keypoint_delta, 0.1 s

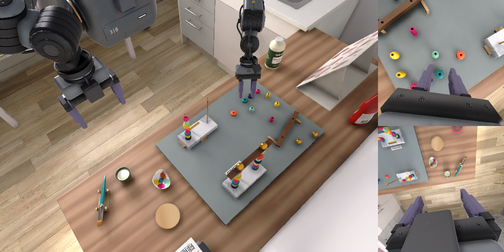R -234 462 350, 0 100 0, -77 0 -64, 94. L 196 829 680, 0 87 -50, -100 0 0, 40. Base. Camera 894, -5 84 54, 100 6 0

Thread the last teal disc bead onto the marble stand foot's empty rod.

L501501500498500501498500499 B500500500
